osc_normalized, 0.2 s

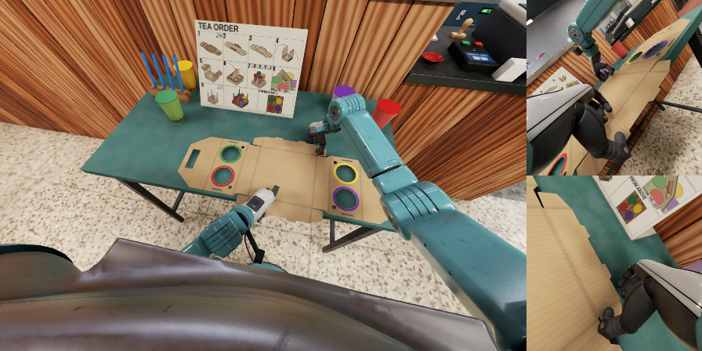R 605 -93 9, -24 -10 -97, 90 35 -26, 29, tips 16 17 107, 16 77 107, 6 44 74. L 349 38 4, 30 -12 -95, -88 36 -32, 28, tips 16 -17 107, 16 -77 107, 6 -43 74. Base. Camera 147 13 532, 50 10 -86, 20 -98 0

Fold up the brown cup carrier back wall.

[-0.008, -0.001, -0.002, 0.000, 0.000, 0.000, 0.40, 0.000, 0.000, 0.000, 0.000, 0.000, 0.000, 0.000, 0.000, 0.000, 0.002, 0.000, -0.008, 0.000, 0.000, 0.000, 0.41, 0.000, 0.000, 0.000, 0.000, 0.000, 0.000, 0.000, 0.000, 0.000, 0.000, 0.000, 0.000]
